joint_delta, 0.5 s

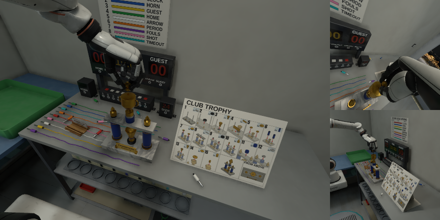R joints -15 -11 115 -61 75 59, 535 5 350, 3 -3 -100, 64 -77 4, 7, tips 21 53 176, 34 82 178, 9 82 177, -15 61 79, -31 60 72. Torso joints 574. Base. Camera 92 -240 634, 77 16 -62, 26 -96 8

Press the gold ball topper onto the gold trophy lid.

R499502526497471534493t503522492i497487495m499489495r500500500l501500500 B500500500
